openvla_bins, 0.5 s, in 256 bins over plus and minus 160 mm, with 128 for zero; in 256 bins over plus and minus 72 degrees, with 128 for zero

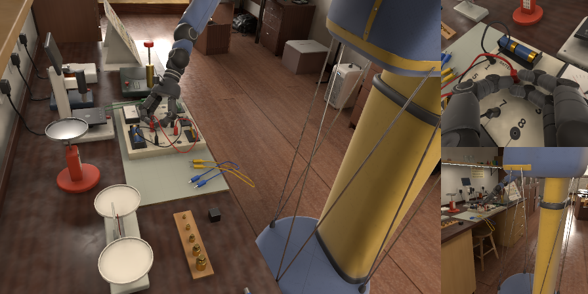R -234 -74 1106, -32 94 -15, -85 -21 49, 0, tips 0 -14 161, 15 15 162, -15 1 157. Base. Camera 1431, 9 -80 -59

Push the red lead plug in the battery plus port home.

128 128 128 128 128 128 26 128 124 127 128 130 127 128 139 130 128 128 128
